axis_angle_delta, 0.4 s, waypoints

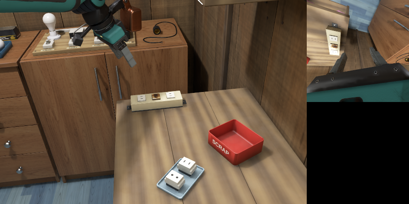R 666 133 930, 39 -10 -91, 24 97 0, 70. Camera 137 -481 1290, 60 58 -55, 66 -75 -6

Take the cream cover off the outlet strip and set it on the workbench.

position: 0.0 -8.0 -2.5; rotation: -0.31 -0.66 -0.68 31.7
